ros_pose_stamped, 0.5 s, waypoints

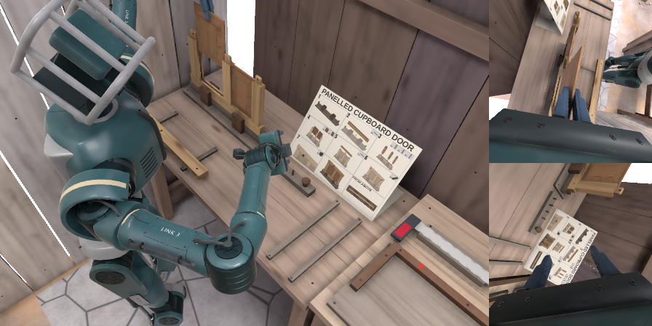R 487 23 346, 43 69 -58, -15 69 71, 73. L 325 615 436, 17 -46 -87, -82 -55 13, 9. Base. Camera 280 -733 1170, 9 65 -75, 99 -12 1
right_pose: {position: {x: 0.4869, y: 0.0230, z: 0.3462}, orientation: {x: 0.018, y: 0.888, z: 0.395, w: 0.233}}
right_gripper: {position: 0.0728}
left_pose: {position: {x: 0.3248, y: 0.6153, z: 0.4364}, orientation: {x: 0.861, y: -0.441, z: 0.185, w: 0.170}}
left_gripper: {position: 0.0092}
base: {forward: 0.0000, left: 0.0000, turn_left: 0.000}

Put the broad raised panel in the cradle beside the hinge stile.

right_pose: {position: {x: 0.4870, y: 0.0228, z: 0.3462}, orientation: {x: 0.018, y: 0.888, z: 0.395, w: 0.233}}
left_pose: {position: {x: 0.3250, y: 0.6154, z: 0.3432}, orientation: {x: 0.862, y: -0.441, z: 0.185, w: 0.170}}
left_gripper: {position: 0.0000}
base: {forward: 0.0000, left: -0.0003, turn_left: 0.000}
